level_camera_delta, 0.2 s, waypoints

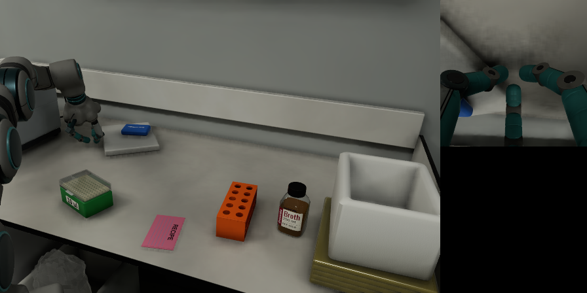R -446 535 1209, 4 91 40, -83 -20 53, 18, tips 0 -19 179, 16 10 179, -16 9 179. Camera 569, 1 42 91, 100 -3 0

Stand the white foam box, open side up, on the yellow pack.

R510506499501500500501t500500500i500500500m500500500
